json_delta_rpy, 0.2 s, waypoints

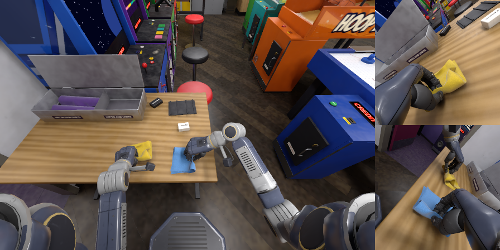R 389 -26 33, 0 14 -99, 0 99 14, 1, tips 17 43 122, 21 59 125, 4 58 125, -12 54 122, -27 56 109. L 383 234 34, 18 5 -98, -95 -24 -19, 1, tips 16 -43 122, 20 -59 125, 4 -58 124, -13 -55 122, -28 -57 109. Base. Head 0 52. Camera 107 0 644, 61 0 -79, 0 -100 0

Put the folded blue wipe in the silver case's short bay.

{"right": {"position": {"x": -0.1, "y": 2.2, "z": 12.3}, "grip": 0.00, "thumb": {"thumb_x": 0.5, "thumb_y": 17.5, "thumb_z": -7.5}, "index": {"index_x": -0.7, "index_y": -12.0, "index_z": -4.3}, "middle": {"middle_x": 0.1, "middle_y": -5.5, "middle_z": -2.1}, "ring": {"ring_x": 0.0, "ring_y": -0.7, "ring_z": 0.0}, "little": {"little_x": 0.0, "little_y": -0.5, "little_z": 0.0}}, "left": {"position": {"x": 2.4, "y": 1.0, "z": 12.8}, "rotation": {"roll": -0.1, "pitch": 0.1, "yaw": -0.1}, "grip": 0.00, "thumb": {"thumb_x": 1.6, "thumb_y": -15.5, "thumb_z": -6.8}, "index": {"index_x": 0.1, "index_y": 13.0, "index_z": -5.0}, "middle": {"middle_x": 0.1, "middle_y": 4.2, "middle_z": -1.7}, "ring": {"ring_x": 0.0, "ring_y": 1.2, "ring_z": 0.0}, "little": {"little_x": 0.0, "little_y": 1.0, "little_z": 0.0}}, "base": {"forward": 0.2, "left": 0.0, "turn_left": 0.0}}
